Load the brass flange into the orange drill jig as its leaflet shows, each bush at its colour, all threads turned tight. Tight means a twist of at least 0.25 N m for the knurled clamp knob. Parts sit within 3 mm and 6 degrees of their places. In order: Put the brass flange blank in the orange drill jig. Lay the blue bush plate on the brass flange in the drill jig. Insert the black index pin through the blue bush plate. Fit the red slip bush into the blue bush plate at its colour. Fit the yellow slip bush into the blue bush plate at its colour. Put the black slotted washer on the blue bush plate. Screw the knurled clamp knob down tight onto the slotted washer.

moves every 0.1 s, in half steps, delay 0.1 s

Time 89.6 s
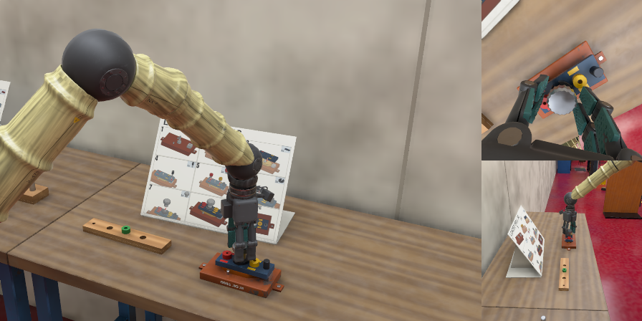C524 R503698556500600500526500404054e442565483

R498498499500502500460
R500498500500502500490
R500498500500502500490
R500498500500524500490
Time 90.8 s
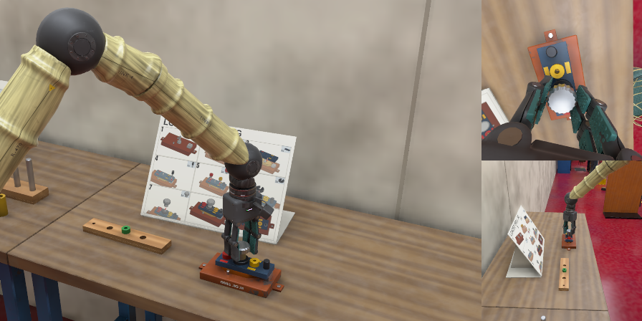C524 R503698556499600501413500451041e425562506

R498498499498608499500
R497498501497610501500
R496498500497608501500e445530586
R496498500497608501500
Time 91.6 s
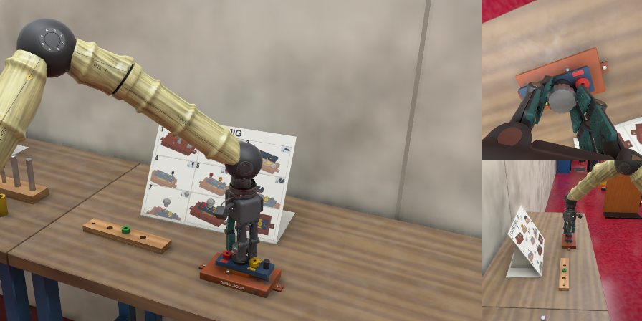C524 R503698556500600501460499592041e404573539

R494498501499608502500e462554566
R494498501499608502500
R494498501497608501500
R494500501498608499500e471558553
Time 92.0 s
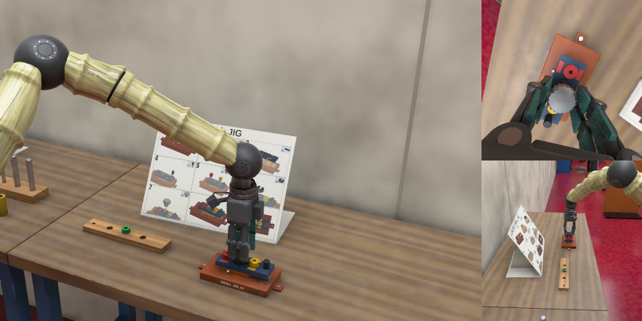C524 R503698555500600501541499591041e396584553

R493500503499610502500e472562551
R495500504499608502500
R495500504499608502500e481556540
R495500504499610502500
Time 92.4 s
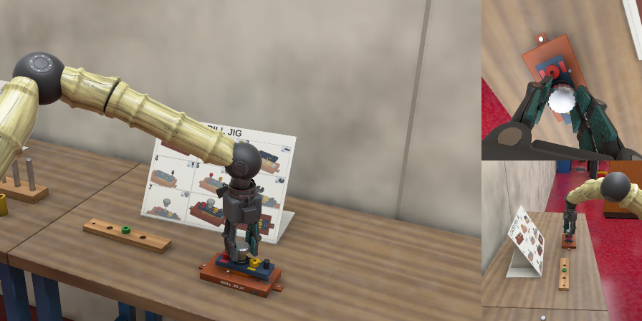C524 R503698555500600500595499531041e391596563

R495500504499610502500e485552531
R495500504500608500500e487550527
R495500504502604501500e489546524
R495500504502602501500
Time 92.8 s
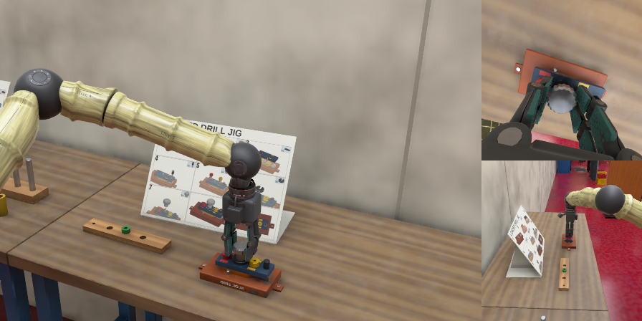C524 R503698555500600500587500451041e387607570

R497500505502602501500e493542519
R497500505502598501500
R497500505500590500500e496534514
R498500503502564501500
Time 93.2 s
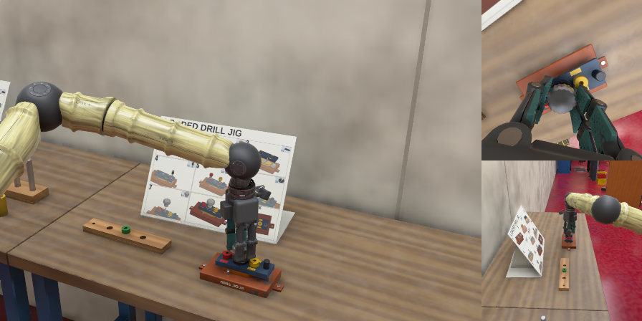C524 R503698555501600500530500405041e386616574

R496500502502530501500
R496500502500510500500
hold
R495500504
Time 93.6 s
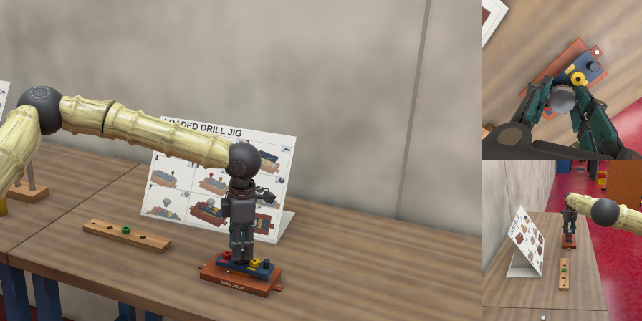C524 R503698555501600500511500401041e385619575

R495500504501504503512
hold
hold
hold
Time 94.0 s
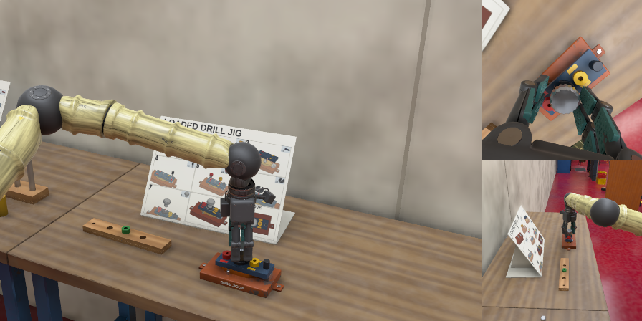C524 R502698556500600500510500400054e385619575

R500494496500500500500
R500486496
R498472499e496494500
R497456501
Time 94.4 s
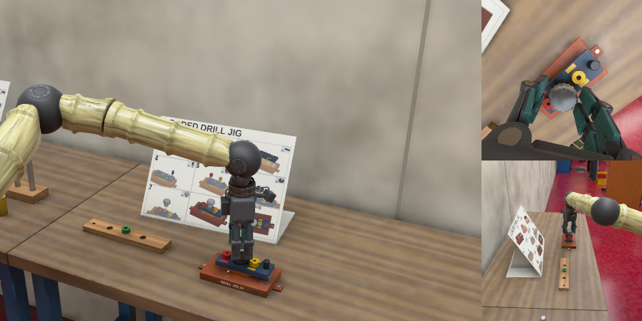C524 R503696556500600500509500400054e385618575

R497442501500500500540
R498428499500500500540e493468488
R499426497500500500540e493470488
R498436499500500500535e495474490
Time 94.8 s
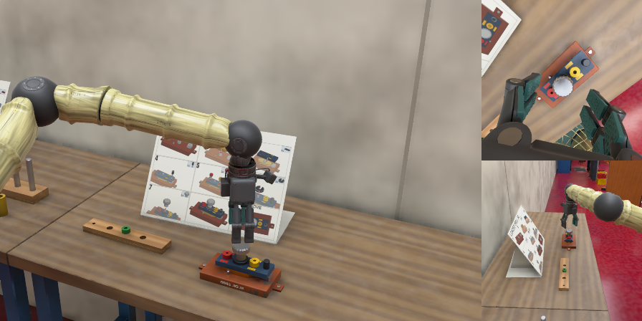C524 R502683556500600500509500400089e384613573

R500450500
R500468500
R498484499
R498494499
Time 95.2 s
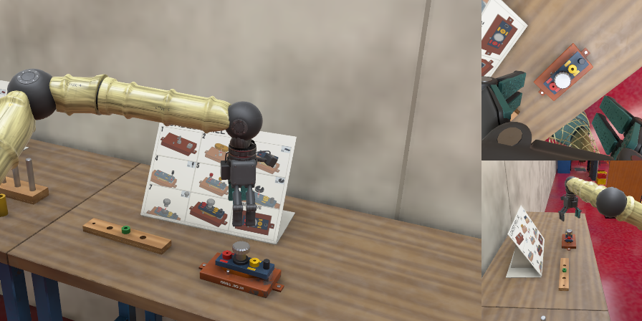C524 R502673556500600500509500400111e383608571

hold
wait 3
R497498501
hold
hold
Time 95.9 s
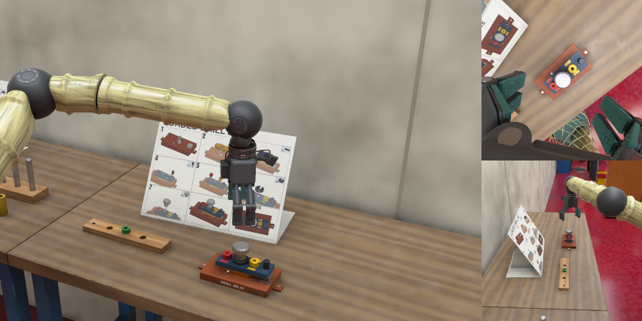C524 R502673556500600500509500400111e383607571

hold
hold
hold
hold
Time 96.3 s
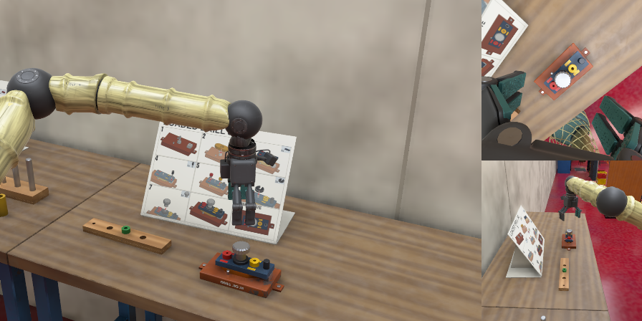C524 R502673556500600500509500400111e383607571

hold
hold
hold
hold
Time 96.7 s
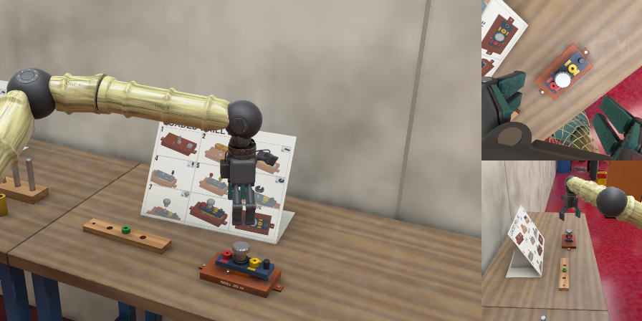C524 R502673556500600500509500400111e383607571

done
